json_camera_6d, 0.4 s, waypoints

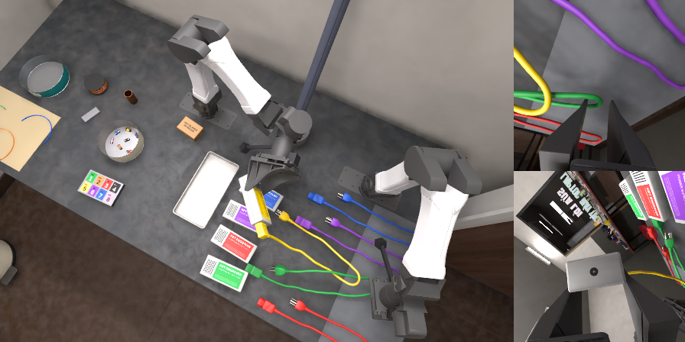R -8 49 788, -32 93 -20, 46 33 82, 58. L 340 327 866, 2 53 85, 100 7 -7, 32. Camera 962, 0 -29 -96
{"right": {"position": [-0.008, 0.049, 0.788], "rotation": [-0.828, -0.173, 0.533, 0.460, 0.335, 0.822], "gripper": 0.058}, "left": {"position": [0.340, 0.327, 0.866], "rotation": [0.096, -0.846, 0.524, 0.995, 0.072, -0.066], "gripper": 0.032}}

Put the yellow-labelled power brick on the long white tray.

{"right": {"position": [-0.008, 0.049, 0.788], "rotation": [-0.828, -0.172, 0.534, 0.460, 0.335, 0.822], "gripper": 0.048}, "left": {"position": [0.339, 0.327, 0.868], "rotation": [0.097, -0.850, 0.519, 0.995, 0.073, -0.066], "gripper": 0.030}}
